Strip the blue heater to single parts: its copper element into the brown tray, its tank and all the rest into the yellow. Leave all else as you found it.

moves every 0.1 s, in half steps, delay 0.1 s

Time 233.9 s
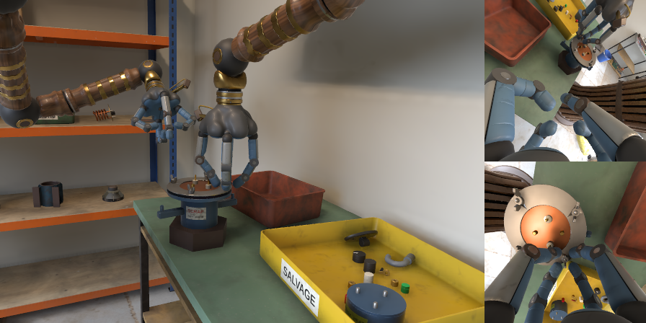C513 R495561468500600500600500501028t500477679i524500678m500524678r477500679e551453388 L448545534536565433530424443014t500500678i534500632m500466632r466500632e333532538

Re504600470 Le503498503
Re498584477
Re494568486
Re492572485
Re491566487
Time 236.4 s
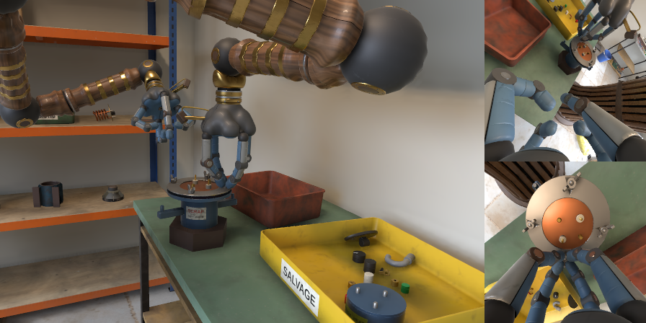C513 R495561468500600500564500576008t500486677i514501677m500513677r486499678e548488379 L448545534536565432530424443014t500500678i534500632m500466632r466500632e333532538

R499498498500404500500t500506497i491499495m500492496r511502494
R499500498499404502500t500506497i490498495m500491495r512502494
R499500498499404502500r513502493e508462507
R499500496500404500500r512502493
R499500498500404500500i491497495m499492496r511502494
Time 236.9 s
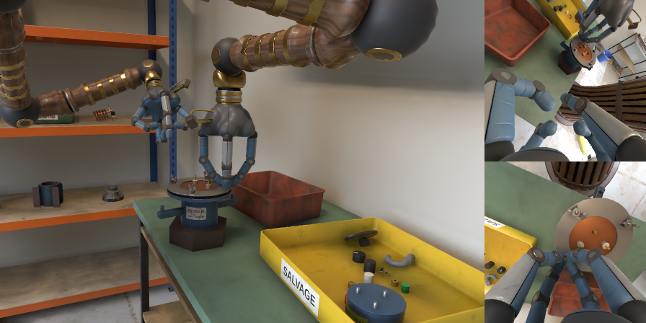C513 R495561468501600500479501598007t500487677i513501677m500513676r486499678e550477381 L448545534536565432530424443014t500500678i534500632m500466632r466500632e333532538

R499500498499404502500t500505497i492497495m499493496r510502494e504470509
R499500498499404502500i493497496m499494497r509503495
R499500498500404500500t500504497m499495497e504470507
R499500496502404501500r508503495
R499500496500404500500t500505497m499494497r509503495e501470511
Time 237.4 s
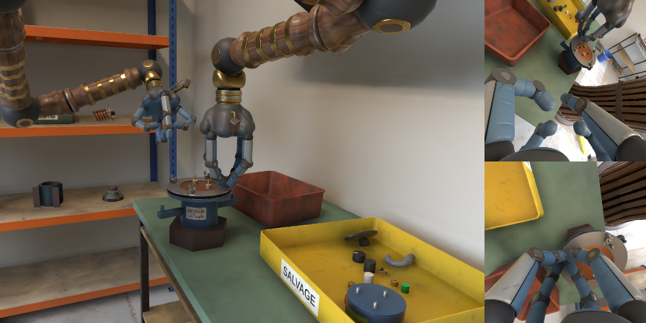C513 R495561468500600500409500542007t500486677i514501677m500513676r486499678e551469383 L448545534536565432530424443014t500500678i534500632m500466632r466500632e333532538

R501500496500404500500t500507497i490498495m499492496r512503494
R501500498499404502500t500508496i489497494m499491495r513503492e502468509
R499500498499404502500r513503493
R499500498500404500500t500506497i491497495m499492496r511503494
R499500498500404500500t500505497m499493496r510503494e499478510
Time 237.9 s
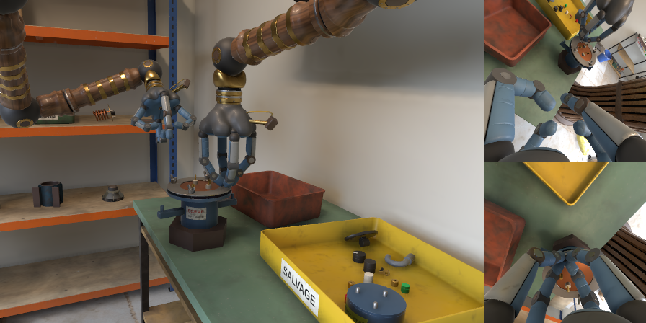C513 R495560468500600500411500454007t500487677i514501677m500513676r487499678e551461386 L448545534536565432530424443014t500500678i534500632m500466632r466500632e333532538

R499500496500404500500i492497496m498494497r509503495
R499500496500404500500i493497496e498474508
R499500498502404501500t500504498m498495497
R499500498499404502500
R501500498499408502500e497482510
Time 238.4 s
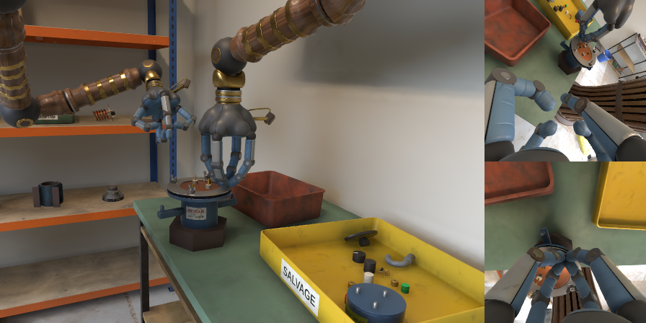C513 R495560468500600500482500402007t500486677i514501677m500513677r486499678e551455388 L448545534536565432530424443014t500500678i534500632m500466632r466500632e333532538

R501502498500440500500t500505497
R499500498
hold
Rt500505497i491496495m498493496r510503494
Rt500504498i492497496m498494497r508502495
R499502496502502501500t500502499i497499498m499498499r503501498
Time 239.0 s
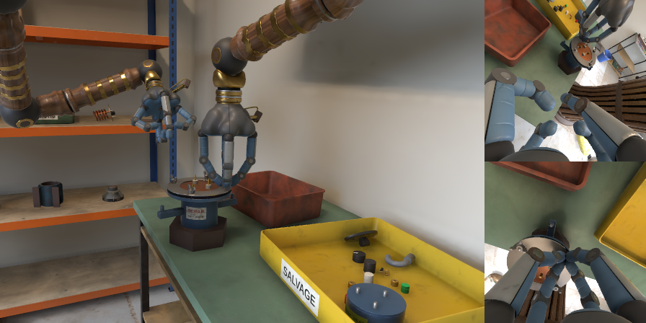C513 R495560468500600500509499400007t500487677i514501677m500513677r486499678e550452389 L448545534536565433530424443014t500500678i534500632m500466632r466500632e333532538

R499502496502504501500t500499500i501500500m500501500r499500500
R499502496501506502500t500499500m500502500r499500500
R499500496499508502500t500498500i502500500m500502500r498500500
R499490496500512500500t500498500i503500500m499503500r497500500
R499480498500516500500t500494500i506500500m499506500r493501500
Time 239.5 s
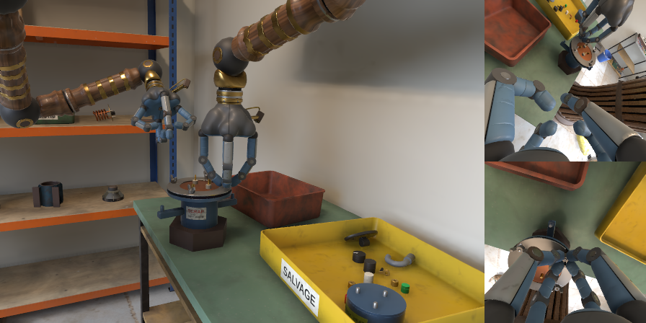C513 R495560468500600500503500400012t500484677i516501677m501515677r484499678e551453387 L448546534536565432530424443014t500500678i534500632m500466632r466500632e333532538

R501476498500526500500t500493501i506499501m500507502r493501501
R501478498500536500500t500494501i505499501m500506502
R501486496500558500500i504499501m500504502e502500494
R499494496500580500500e501510496
R499500498500592500500
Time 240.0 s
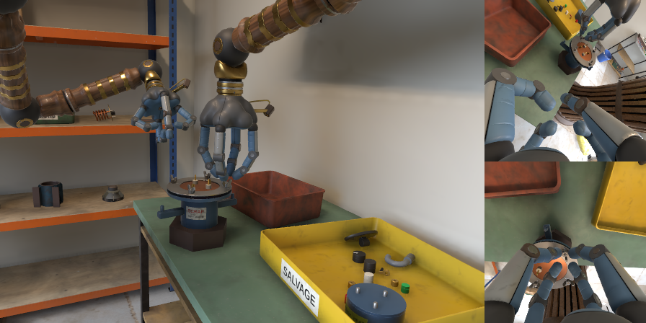C513 R495556468500600500458500409027t500477678i523500678m500523678r477500679e551452386 L448545534536565433530424443014t500500678i534500632m500466632r466500632e333532538

R499500498500594500500r499500500e501520498
R501500498500594500500m500501500
R499498498500592500500e501518498
R499500498500592500500
R499500498500594500500
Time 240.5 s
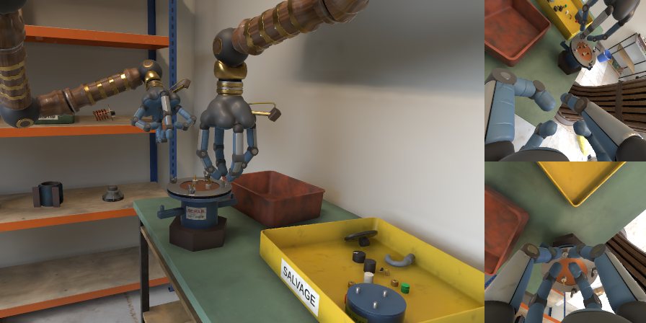C513 R495556468500600501403500476028t500477678i524500678m500524679r477500679e551458384 L448545534536565432530424443014t500500678i534500632m500466632r466500632e333532538

R499500498500594500500e501520496
R499498498500594500500
R501498498499594502500
R501500498499594502500e500524494
R501500496498594499500
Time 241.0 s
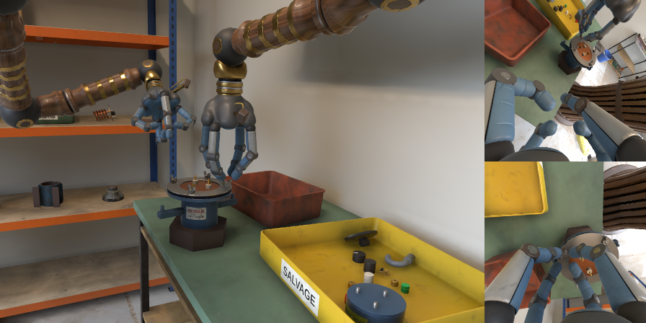C513 R495556468499600501421499561028t500477678i524500678m500524679r477500679e551464382 L448545534536565432530424443014t500500678i534500632m500466632r466500632e333532538

R499498496498592499500
R499500498500592500500e500524494
R499500498500594500500
R499498498500594500500
R499498498500594500500e497528495
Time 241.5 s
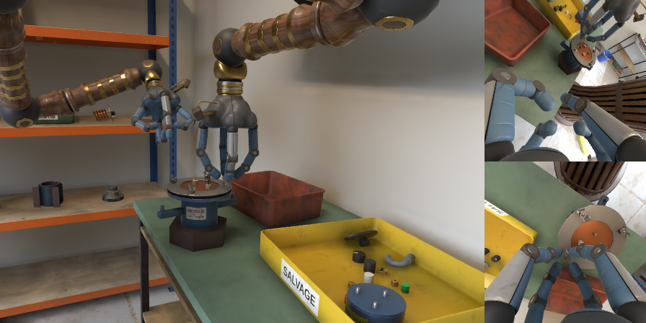C513 R495556468500600500498500600028t500477678i524500678m500524679r477500679e551472381 L448545534536565432530424443014t500500678i534500632m500466632r466500632e333532538

R499500498500594500500
R499500498500594500500
R499500496500596500500e495532494
R501498496500598500500
R501498498500598500500e493534496
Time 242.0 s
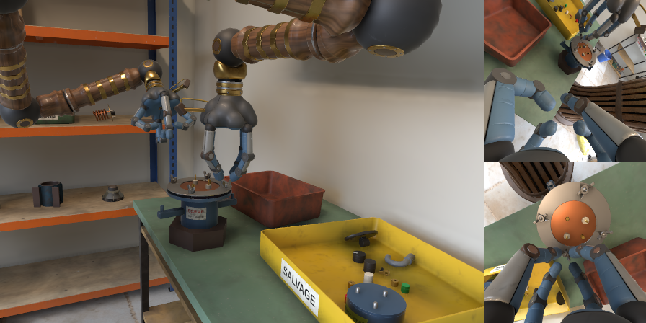C513 R495556468500600500578500563028t500477678i524500678m500524679r477500679e550480379 L448545534536565432530424443014t500500678i534500632m500466632r466500632e333532538

R499500498500598500500
R499502498500592500500e493532496
R499510498500560500500
R499520498500526500500
R499522498
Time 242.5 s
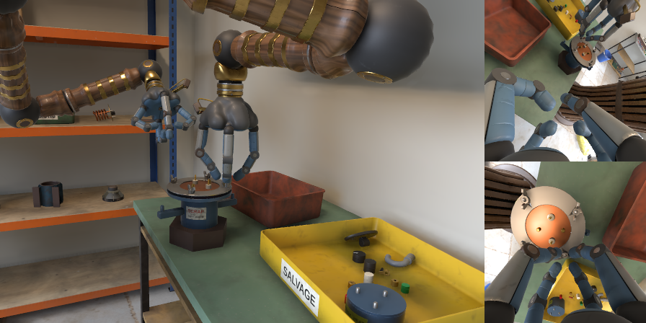C513 R495558468499600500600501502028t500477678i524500678m500524679r477500679e548488378 L448545534536565433530424443014t500500678i534500632m500466632r466500632e333532538

R499518498
R499510496
hold
hold
hold
R500498500501500498500t500504500i496500500m500496500r504500500
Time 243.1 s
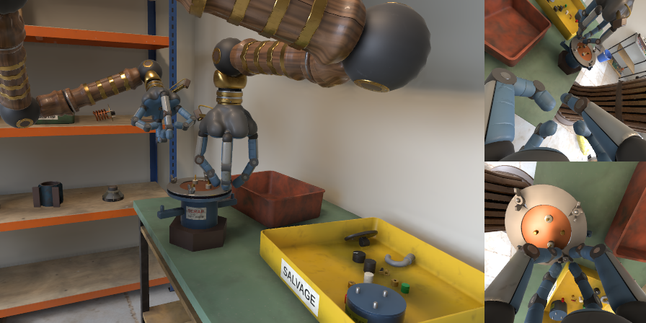C513 R495561468499600500600501502028t500477678i524500678m500524679r477500679e547490377 L448545534536565433530424443014t500500678i534500632m500466632r466500632e333532538

hold
R501498498501498498500m500495500r504500500
R501498498500494500500t500504500i496500500m500495500r505500500
R499498498500482500500i496500500m500496500
R499498498500464500500t500501500i498500500m500499500r501500500e505482506
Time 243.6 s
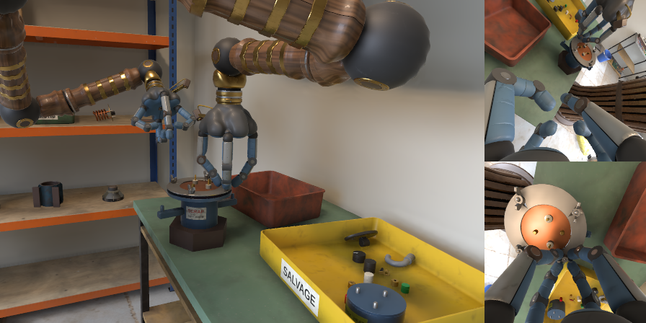C513 R495561468500600500600500508016t500483678i518500679m500518679r482500679e548489378 L448545534536565432530424443014t500500678i534500632m500466632r466500632e333532538

R499500496500438500500t500502499i495500498m500495498r505500498
R501500496500416500500t500506497i491500495m500489494r510500495e508462509
R501498498500406500500t500510495i487500493m501485492r514500492
R501498498500404500500
R499498498500404500500m501490494e505464512
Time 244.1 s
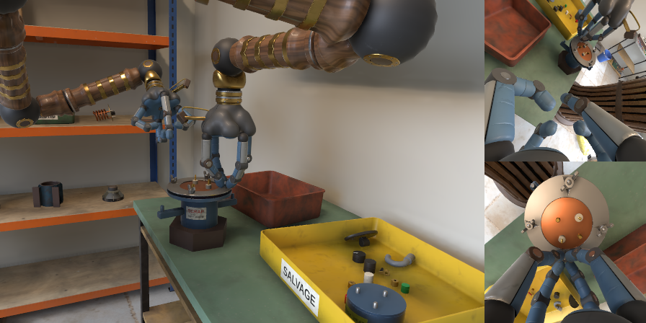C513 R495561468501600500566499575009t500485677i514499677m499514677r486500677e550480380 L448545534536565432530424443014t500500678i534500632m500466632r466500632e333532538

R499498498500404500500
R499498498500404500500t500507496e506462508
R501498498500404500500
R501498498500404500500
R499498496500404500500e501468513
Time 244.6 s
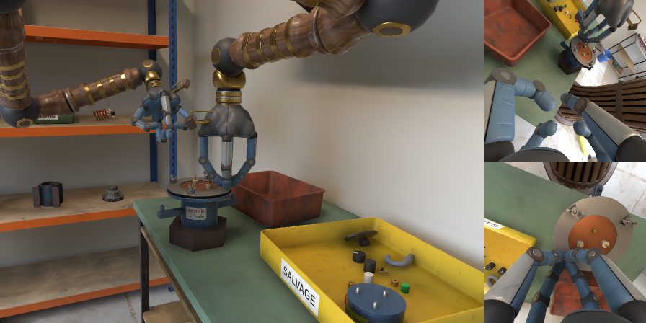C513 R495561468501600500481500598009t500485677i514499676m499514677r487500677e551470382 L448545534536565432530424443014t500500678i534500632m500466632r466500632e333532538

R499498496500404500500
R501498498500404500500m502490495r510498494
R501498498498404499500e501470513
R499498496498404499500
R499498498500404500500e499474512
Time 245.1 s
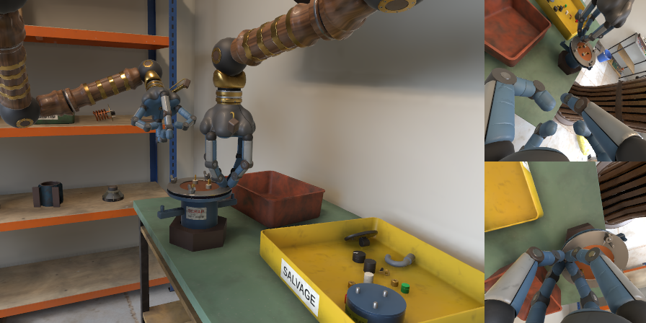C513 R495561468501600500411501545009t500485677i513499676m500514677r487500677e551462385 L448545534536565433530424443014t500500678i534500632m500466632r466500632e333531538

R501500496500404500500
R501500496500404500500e500476506
R501500498500404500500
R501500498500404500500e500476508
R501500496500404500500 Le504498501
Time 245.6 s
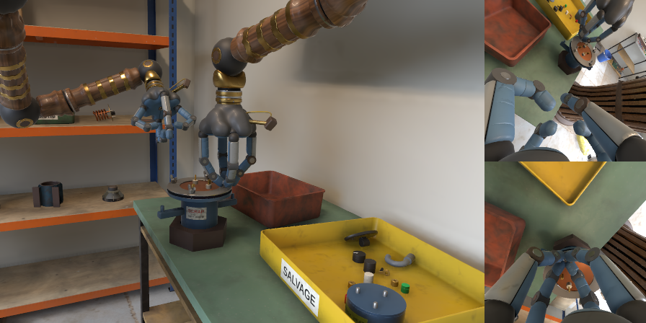C513 R495561468500600500410500456009t500485677i513499676m500514677r487500677e551455388 L448545534536565432530424443014t500500678i534500632m500466632r466500632e333531538

R501500496500404500500
R499498498500404500500e497478510
R499500498500404500500
R501500498500404500500
R501500498502406501500e499482504
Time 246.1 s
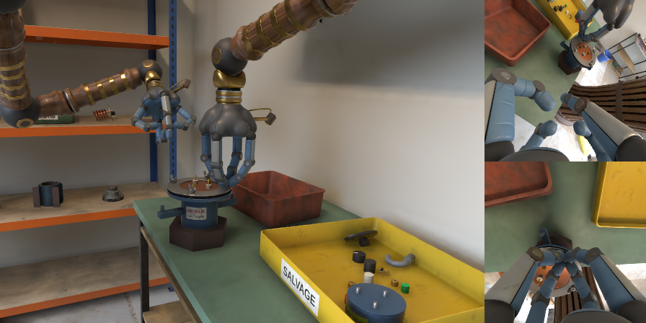C513 R495561468501600500480500402009t500485677i513499676m500514677r487500676e550450390 L448545534536565432530424443014t500500678i534500632m500466632r466500632e333532538

R499496498502436501500
R499492496500476500500
R499488498500496500500t500507496i491502495r509497495
R501482498t500505497i495502497m502495497r505497497
R499480498
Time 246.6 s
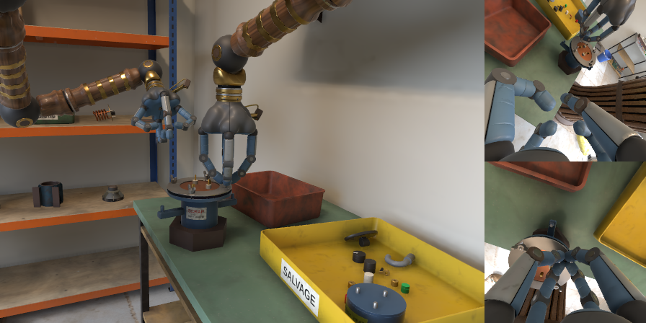C513 R495558468501600500509500400009t500485677i513499676m500514677r487500677e550446390 L448546534536565432530424443014t500500678i534500632m500466632r466500632e333531538

R499480496
R499488496
hold
hold
R511486491500504500500
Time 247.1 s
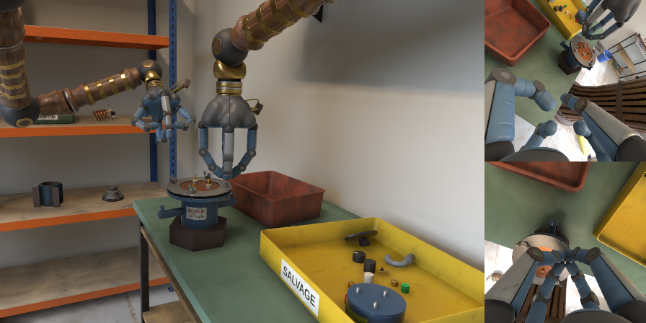C513 R495556468500600500508500400009t500485677i514499676m500514678r486500677e550444389 L448545534536565432530424443014t500500678i534500632m500466632r466500632e333531538

R525474480500510500500
R546484463499528502500e508484442
R565500448499550502500e509494426
R574510444500568500500t500506497i493502496m502493496r506496497e508504421
R572514446500578500500t500507496i492502495m502492495r508496496e505510424
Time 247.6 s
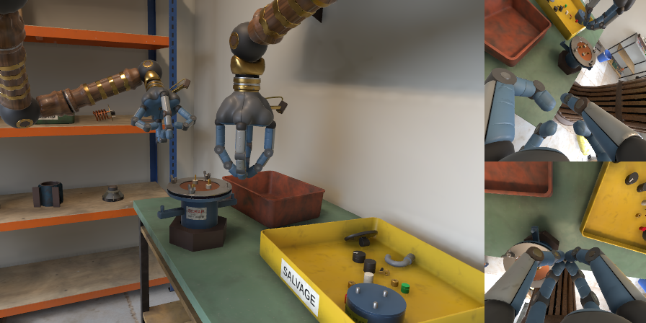C513 R509554458500600500473500404009t500485677i513499676m500514677r486500677e552441373 L448545534536565433530424443014t500500678i534500632m500466632r466500632e333532538

R569520449500582500500t500508495i490502494m502490494r509496495e504514428
R568520451501582498500m502491495e503516432
R569520449499582498500e500516434
R567522449498584499500i491503495e497518437
R567522449500584500500e494518440
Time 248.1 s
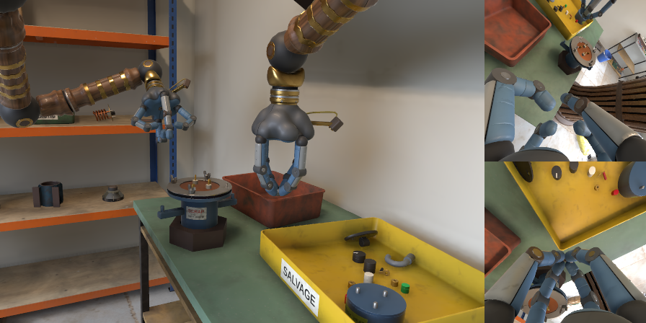C513 R528560445500600500412500452009t500486677i513499676m500514677r487499677e552446353 L448546534536565433530424443014t500500678i534500632m500466632r466500632e333532538

R567522449501582498500e493520444
R567524449499582498500e493520444
R566524450500584500500e492520450
R566522452500584500500
R566524452499582498500
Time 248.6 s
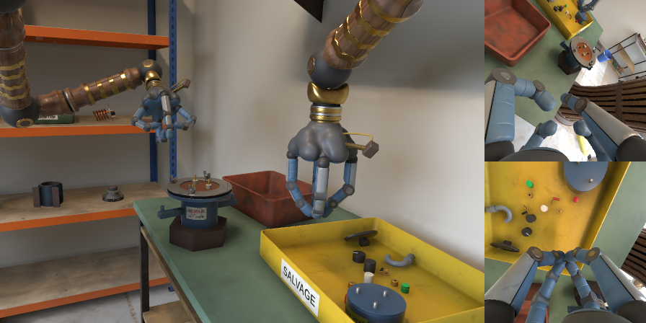C513 R547566432499600500404499529009t500486677i513499676m500514677r487499677e549451337 L448545534536565433530424443014t500500678i534500632m500466632r466500632e333531538

R566526450499582498500e490528462
R566526450501582498500e490524464
R564528452500584500500e491526466
R564532452500582500500e489532472 Le505502504
R566538452501580498500e489538472
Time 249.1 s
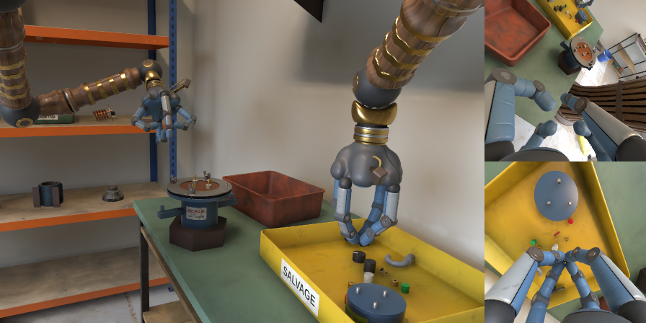C513 R565574419499600500454500589009t500486677i513499676m500514677r487499677e546458327 L448545534536565433530424443014t500500678i534500632m500466632r466500632e333532538

R566542452499574498500e492538483
R553546459499552498500e493538488
R540548468501528498500e496538499
R522548481e498534501
R506542493501502498500e501530511
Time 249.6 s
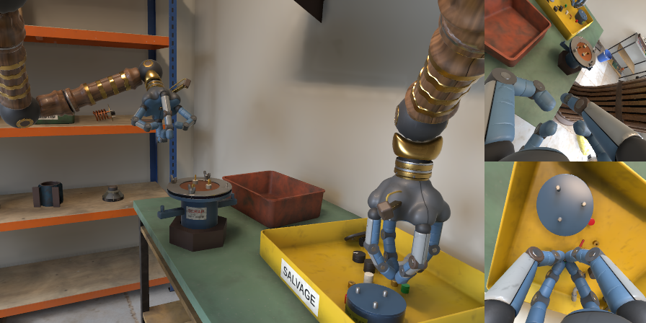C513 R578587409499600500494500600009t500486677i513499676m500514677r487499677e544468323 L448545534536565433530424442014t500500678i534500632m500466632r466500632e333532538

R498538499e502526513
R498534499t500507496i492502495m502493496r508495496
R498522499t500505497i495503497m502496498r505496498
hold
hold
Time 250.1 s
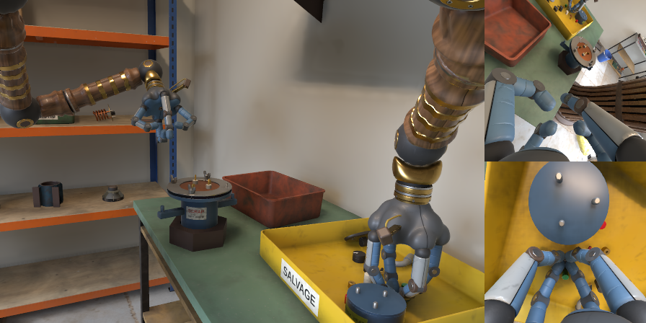C513 R578595409500600500494500600009t500486677i513499676m500514678r486499677e544473325 L448545534536565433530424443014t500500678i534500632m500466632r466500632e333532538

hold
hold
hold
R498498501
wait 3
Rt500503499i497501499m501498499r503498499
Rt500501500i499500500m500499500r501500500
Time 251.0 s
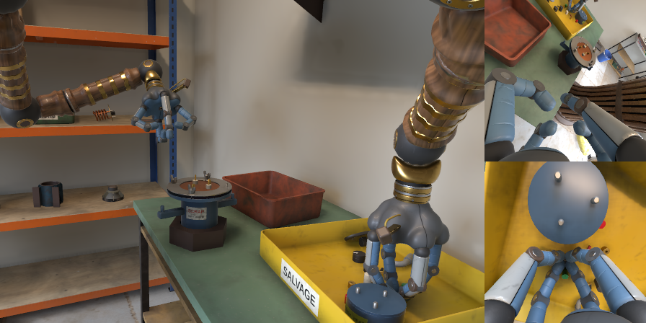C513 R578595409500600500494500600010t500486677i513500676m500514678r486499677e544473325 L448545534536565433530424443014t500500678i534500632m500466632r466500632e333532538

Rt500499500i501500500m500501500r499500500
R498498499500498500500t500498500i502500500m500502500r498500500
Rt500498499i503501499m500503499r497499499
R498494499t500497500i503501500m500503500r497499500
R499476498t500496500i504500500m500504500r496499500
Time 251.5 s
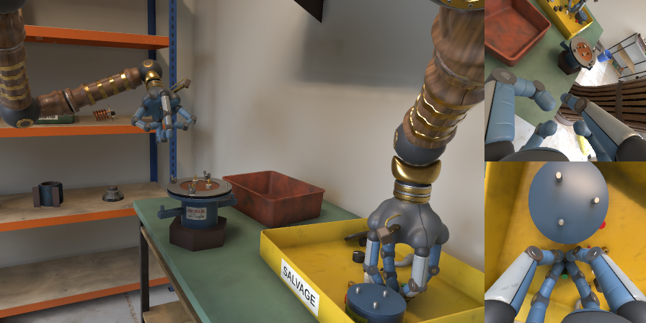C513 R578595409500600500493500600014t500483677i516499676m499517677r484500677e544472325 L448545534536565433530424443014t500500678i534500632m500466632r466500632e333532538

R496456499500502500500i503500501m500505501r495500501
R484442504500506500500t500496501i504500502m501505501r495500501
R468436511500512500500i504500502r496501501e502460494
R445440526500522500500i504500502e504462501
R425446535499534502500t500498501e505476510
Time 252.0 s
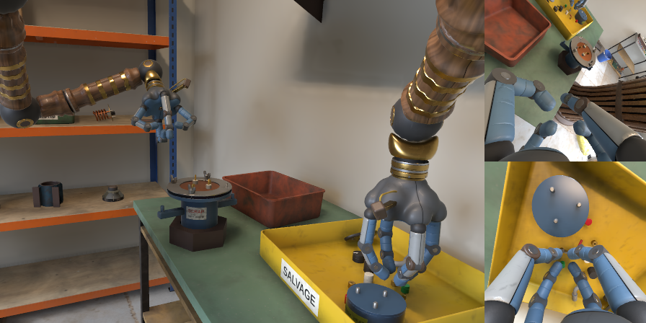C513 R573581411501600500500500600026t500478678i521500678m500523679r478500678e544463322 L448545534536565433530424443014t500500678i534500632m500466632r466500632e333532538

R414454538499546502500m500501500e506484514
R412460539500552500500r499500500
R410466538499554502500
R407468540499554502500
R407470540499554502500e512506531
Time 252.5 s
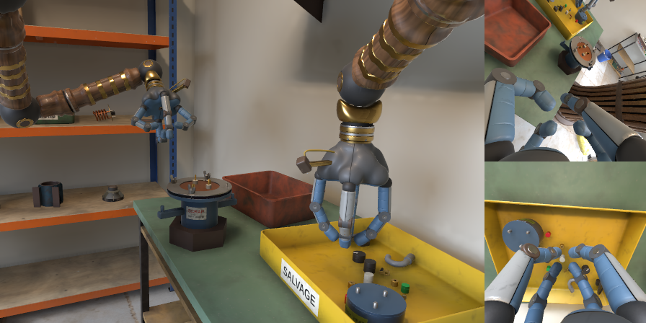C513 R550570422501600500544500590028t500476679i523500679m500523679r476500678e546461326 L448545534536565433530424443014t500500678i534500632m500466632r466500632e334532538

R409472540499554502500e514508539
R409472540499554502500e514514539
R407472540502554501500e511524547
R407474540500554500500e514524554
R405474539499554502500e513526562
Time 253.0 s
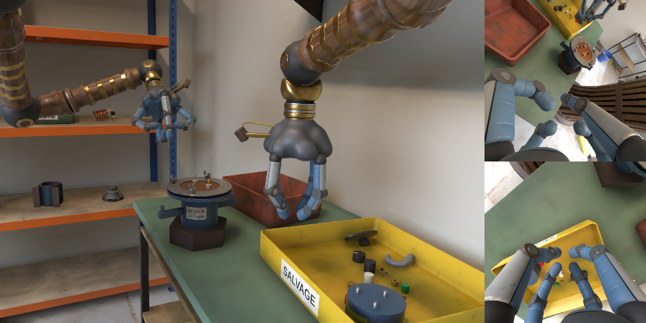C513 R525562433501600500583499556028t500476679i523500679m500524679r476500678e549465337 L448545534536565433530424443014t500500678i534500632m500466632r466500632e334532538

R407474540499554502500e513528564
R408474538500554500500e511530572
R407474540500552500500e510526580
R409474540500552500500
R409474540500552500500
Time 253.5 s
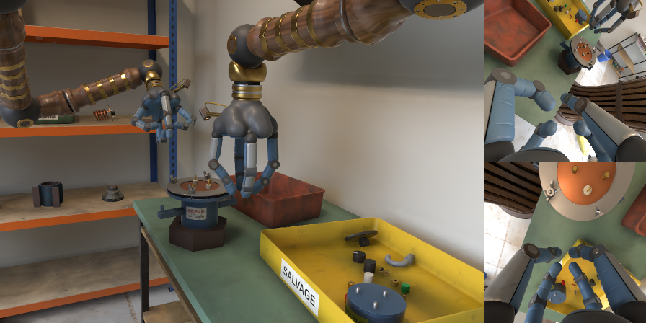C513 R500555445501600500600499509028t500476679i523500679m500524679r476500678e552472359 L448545534536565433530424443014t500500678i534500632m500466632r466500632e334532538

R408474538502548501500
R415476534501534502500e493516588
R427478529499520502500
R446484522500510500500
R465490513
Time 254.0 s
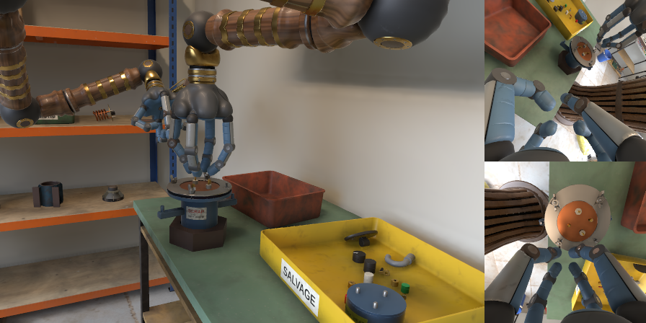C513 R478549455500600500597500476028t500476679i523500679m500524679r476500678e550477382 L448545534536565432530424443014t500500678i534500632m500466632r466500632e334532538

R484494504
hold
hold
R499500498
hold
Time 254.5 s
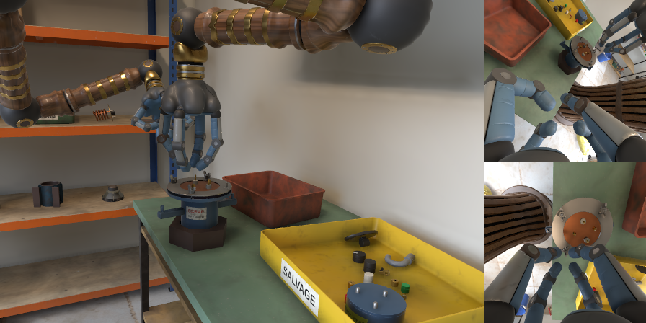C513 R475548457500600500597500475028t500476679i523500679m500524679r476500678e549477385 L448545534536565433530424443014t500500678i534500632m500466632r466500632e334532538

hold
hold
hold
R500500494
hold
hold
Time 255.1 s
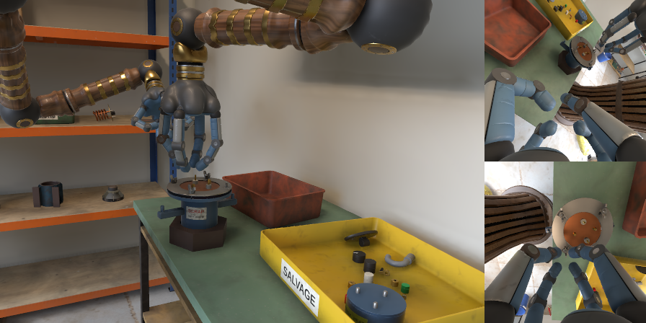C513 R475548456500600500597500476028t500476679i523500679m500524679r476500678e549477384 L448545534536565432530424443014t500500678i534500632m500466632r466500632e334532538

R501498498
R501508496500498500500
R504524493500494500500
R505538491500492500500
R504546493501494502500
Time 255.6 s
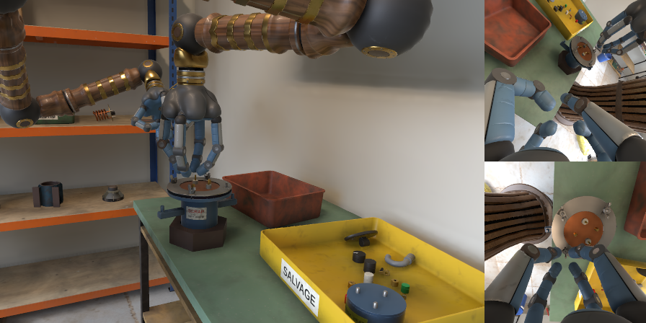C513 R476553456500600500598500479028t500476679i523500679m500524679r476500678e549480383 L448545534536565432530424443014t500500678i534500632m500466632r466500632e334532538

R502544494502496501500e497520489
R499534496e499512498
R499520498
R499508498
hold
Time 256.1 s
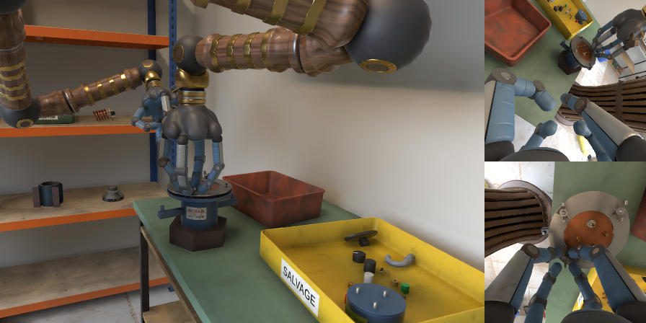C513 R476561455500600500598500481028t500476679i523500679m500524679r476500678e549483381 L448545534536565432530424443014t500500678i534500632m500466632r466500632e333532538

hold
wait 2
Re494526492
Re488552484
Re482564482
Re480564484
